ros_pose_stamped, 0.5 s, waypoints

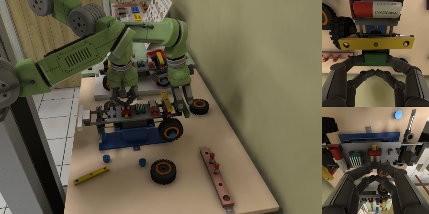R 286 -51 169, 1 30 -95, -100 1 0, 0, tips 19 -6 147, 18 5 145, -18 5 147, -18 -7 146. L 485 -67 143, 18 -1 -98, 0 100 -1, 46, tips 19 31 147, 18 -31 146, -18 -7 140, -18 7 140. Base. Camera 281 -809 670, 14 80 -58, 99 -17 0
right_pose: {position: {x: 0.2861, y: -0.0508, z: 0.1693}, orientation: {x: -0.697, y: 0.700, z: 0.107, w: 0.111}}
right_gripper: {position: 0.0000}
right_thumb: {thumb_x: 0.0188, thumb_y: -0.0061, thumb_z: 0.1467}
right_index: {index_x: 0.0184, index_y: 0.0051, index_z: 0.1449}
right_middle: {middle_x: -0.0184, middle_y: 0.0049, middle_z: 0.1465}
right_ring: {ring_x: -0.0184, ring_y: -0.0067, ring_z: 0.1464}
left_pose: {position: {x: 0.4849, y: -0.0665, z: 0.1433}, orientation: {x: 0.000, y: 0.996, z: -0.004, w: 0.088}}
left_gripper: {position: 0.0456}
left_thumb: {thumb_x: 0.0187, thumb_y: 0.0309, thumb_z: 0.1465}
left_index: {index_x: 0.0184, index_y: -0.0307, index_z: 0.1465}
left_middle: {middle_x: -0.0184, middle_y: -0.0065, middle_z: 0.1401}
left_ring: {ring_x: -0.0184, ring_y: 0.0067, ring_z: 0.1403}
base: {forward: 0.0000, left: 0.0000, turn_left: 0.000}

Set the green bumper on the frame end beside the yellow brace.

right_pose: {position: {x: 0.2858, y: -0.0514, z: 0.1587}, orientation: {x: -0.697, y: 0.699, z: 0.112, w: 0.110}}
right_thumb: {thumb_x: 0.0188, thumb_y: 0.0014, thumb_z: 0.1436}
right_index: {index_x: 0.0184, index_y: -0.0049, index_z: 0.1421}
right_middle: {middle_x: -0.0184, middle_y: -0.0049, middle_z: 0.1423}
right_ring: {ring_x: -0.0184, ring_y: 0.0033, ring_z: 0.1422}
left_pose: {position: {x: 0.4857, y: -0.0668, z: 0.1401}, orientation: {x: 0.000, y: 0.996, z: -0.003, w: 0.087}}
left_gripper: {position: 0.0618}
left_thumb: {thumb_x: 0.0187, thumb_y: 0.0399, thumb_z: 0.1467}
left_index: {index_x: 0.0184, index_y: -0.0411, index_z: 0.1470}
left_middle: {middle_x: -0.0184, middle_y: -0.0280, middle_z: 0.1452}
left_ring: {ring_x: -0.0184, ring_y: 0.0282, ring_z: 0.1453}
base: {forward: 0.0000, left: 0.0001, turn_left: 0.000}
